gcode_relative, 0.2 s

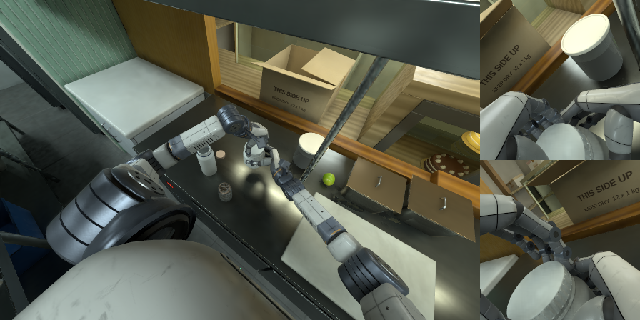R 457 245 126, -13 94 -33, 99 15 2, 80, tips 14 1 124, 20 95 125, 3 96 125, -13 96 122, -28 92 108. L 455 236 168, 1 0 -100, -98 19 -1, 68, tips 17 -5 125, 21 -86 126, 4 -90 126, -12 -86 122, -28 -85 109. Head 37 54. Camera 98 44 650, 46 35 -81, 61 -80 0

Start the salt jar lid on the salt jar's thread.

T1 G91 G1 X0.0 Y0.1 Z0.0 A0.0 B0.0 C0.0 S64.9
T2 G91 G1 X-2.2 Y0.5 Z-0.7 A0.1 B0.2 C-21.6 S53.4
